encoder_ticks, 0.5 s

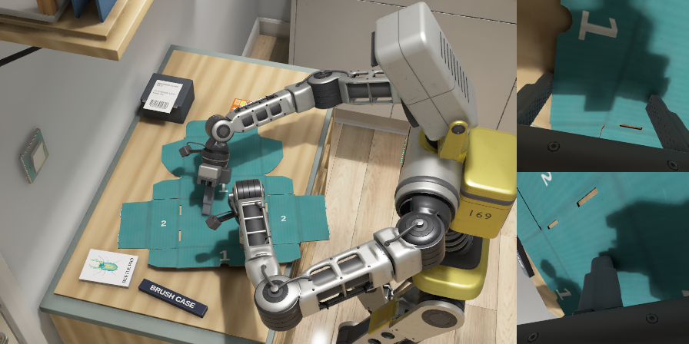R joints 68 8 -74 52 98 -62 30, 550 62 24, 0 63 -77, 3 -77 -63, 0. L joints 78 40 -90 106 79 -85 85, 415 143 33, 0 -1 -100, 32 -95 1, 102. Torso joints 416. Base. Camera 147 1031 1452, 17 -61 -78, -96 -27 0
2820,2142,1205,2638,3164,1341,2392,0,2931,2508,1028,3255,2950,1086,3013,102,416,0,0,2048

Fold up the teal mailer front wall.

2807,2122,1196,2600,3157,1346,2375,0,2934,2512,1047,3258,2961,1104,3006,100,414,0,0,2048
